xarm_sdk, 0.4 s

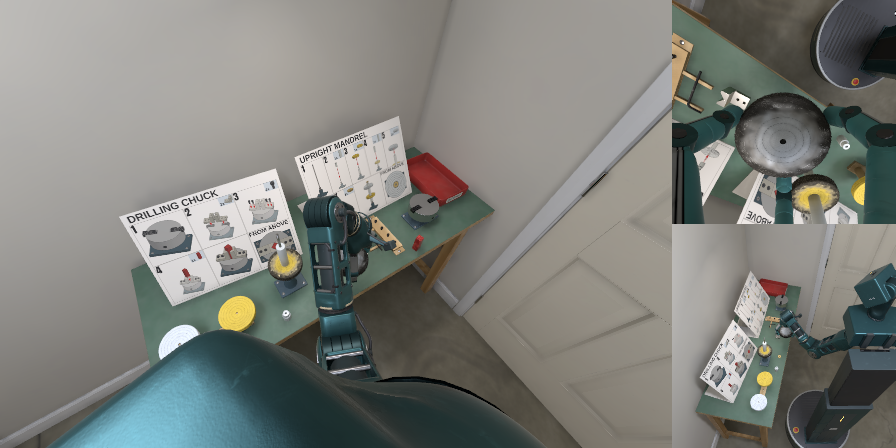R 369 302 186, 0 0 -100, -99 15 0, 92, tips 0 -55 153, 46 27 153, -46 27 153. Base. Head 46 52. Camera 81 54 825, 42 44 -79, 72 -69 0
arm.set_servo_cartesian([368.8, 302.1, 186.1, 179.8, -0.2, -98.6])
arm.set_gripper_position(526)
arm.move_thumb(0.0, -55.4, 153.0)
arm.move_index(46.2, 26.6, 152.6)
arm.move_middle(-46.4, 26.8, 152.5)
base.move(0.0, 0.0, 0.0)
head.move(46.2, 52.3)

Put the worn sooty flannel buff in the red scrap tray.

arm.set_servo_cartesian([369.3, 302.1, 186.0, 179.8, -0.2, -98.6])
arm.set_gripper_position(441)
arm.move_thumb(0.0, -48.2, 152.7)
arm.move_index(29.2, 18.7, 150.6)
arm.move_middle(-28.3, 18.8, 150.5)
base.move(122.5, 0.0, 0.0)
